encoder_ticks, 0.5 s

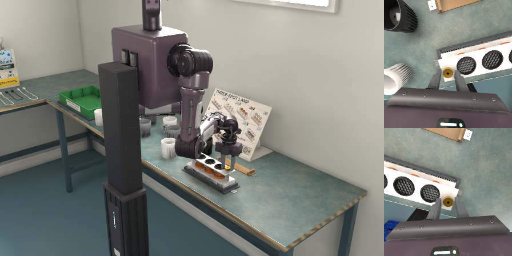R joints -10 4 -29 100 69 -89 117, 340 -141 112, -1 1 -100, 39 -92 -1, 33. L joints -8 3 -14 98 -69 -89 -115, 336 90 113, 0 0 -100, -31 -95 0, 33. Torso joints 945. Base. Camera -853 -1308 1018, 59 70 -40, 77 -64 0
1933,2091,1715,3186,2837,1038,3385,33,1961,2079,1889,3158,1262,1033,740,33,945,0,0,2048

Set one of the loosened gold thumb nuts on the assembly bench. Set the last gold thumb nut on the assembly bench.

1933,2082,1720,3183,2858,1044,3758,19,1970,2080,1887,3150,1235,1034,371,15,945,0,0,2048
